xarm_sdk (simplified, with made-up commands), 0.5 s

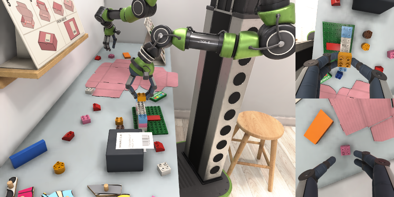R 287 -685 822, 0 0 -100, 71 71 0, 44, tips 0 -31 145, 12 30 146, -12 30 146. L 309 92 870, 0 0 -100, 98 -20 0, 25, tips 0 21 144, 12 -22 146, -12 -21 146. Base. Camera 534 789 1281, -29 -81 -50, -95 32 3
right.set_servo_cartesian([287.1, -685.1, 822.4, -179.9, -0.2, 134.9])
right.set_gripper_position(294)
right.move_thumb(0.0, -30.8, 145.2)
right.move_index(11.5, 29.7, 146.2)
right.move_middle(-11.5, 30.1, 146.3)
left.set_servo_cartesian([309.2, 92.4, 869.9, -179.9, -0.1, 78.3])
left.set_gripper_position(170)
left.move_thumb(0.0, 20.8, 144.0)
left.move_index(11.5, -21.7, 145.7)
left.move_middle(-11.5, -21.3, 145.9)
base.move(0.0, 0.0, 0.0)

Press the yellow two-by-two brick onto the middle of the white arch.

right.set_servo_cartesian([287.2, -685.1, 822.9, -179.9, -0.2, 134.9])
right.set_gripper_position(295)
right.move_thumb(0.0, -31.1, 145.3)
right.move_index(11.5, 29.3, 146.2)
right.move_middle(-11.5, 30.3, 146.3)
left.set_servo_cartesian([310.1, 93.8, 857.5, -178.3, 0.2, 77.3])
left.set_gripper_position(71)
left.move_thumb(0.0, -4.3, 132.9)
left.move_index(11.5, 0.9, 136.8)
left.move_middle(-11.5, 2.3, 136.2)
